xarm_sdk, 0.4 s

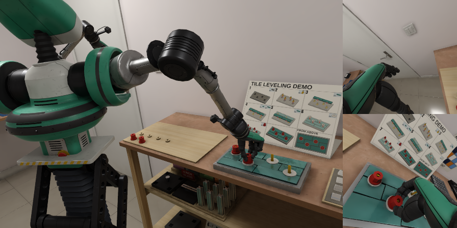R 139 -643 914, 1 0 -100, 73 -69 0, 19, tips 14 29 124, 24 64 126, 6 61 125, -10 43 56, -22 42 51. L 548 61 1295, 0 0 -100, -100 0 0, 96, tips 15 12 123, 21 -106 124, 4 -106 125, -13 -107 122, -28 -104 102. Base. Camera -705 -555 1412, 92 21 -33, 18 -97 -13
right.set_servo_cartesian([138.8, -642.8, 913.9, 179.9, -0.3, 46.5])
right.set_gripper_position(165)
right.move_thumb(14.2, 29.2, 123.8)
right.move_index(24.0, 64.4, 125.5)
right.move_middle(5.8, 61.1, 125.1)
right.move_ring(-10.1, 42.9, 55.8)
right.move_little(-21.9, 42.0, 51.1)
left.set_servo_cartesian([547.7, 61.1, 1294.6, 179.9, -0.1, -90.0])
left.set_gripper_position(850)
left.move_thumb(15.1, 12.0, 123.1)
left.move_index(21.1, -105.7, 124.2)
left.move_middle(4.0, -106.2, 125.3)
left.move_ring(-12.5, -106.9, 121.5)
left.move_little(-28.1, -104.4, 102.2)
base.move(0.0, 0.0, 0.0)

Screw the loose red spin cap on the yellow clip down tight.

right.set_servo_cartesian([139.4, -638.3, 911.4, 179.9, -0.2, -8.7])
right.set_gripper_position(33)
right.move_thumb(17.3, 40.1, 120.8)
right.move_index(23.0, 56.5, 123.5)
right.move_middle(5.8, 56.1, 123.0)
right.move_ring(-10.1, 43.5, 55.4)
right.move_little(-21.3, 41.2, 51.3)
left.set_servo_cartesian([548.1, 60.5, 1294.7, 179.9, 0.0, -90.0])
base.move(0.2, 0.1, 0.0)
